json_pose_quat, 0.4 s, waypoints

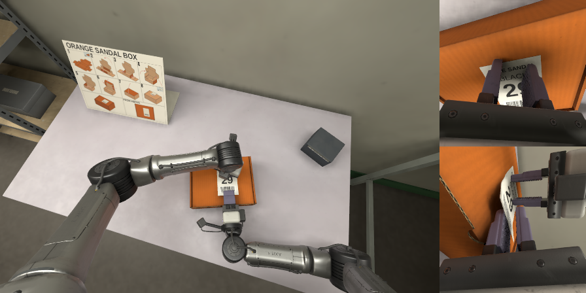R 298 -33 107, 97 6 -23, 23 1 97, 12. L 391 -28 100, 0 0 -100, -37 -93 -1, 30. Base. Head 0 69. Camera 216 0 802, 36 0 -93, 0 -100 0
{"right": {"position": [0.298, -0.033, 0.107], "rotation": [0.426, 0.538, 0.569, 0.452], "gripper": 0.012}, "left": {"position": [0.391, -0.028, 0.100], "rotation": [0.003, -0.982, 0.188, -0.002], "gripper": 0.030}, "base": [0.000, 0.000, 0.000], "head": [0.000, 1.200]}

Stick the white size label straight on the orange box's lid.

{"right": {"position": [0.273, -0.034, 0.113], "rotation": [0.427, 0.537, 0.569, 0.453]}, "left": {"position": [0.391, -0.027, 0.094], "rotation": [0.002, -0.982, 0.188, 0.002]}, "head": [-0.002, 1.199]}
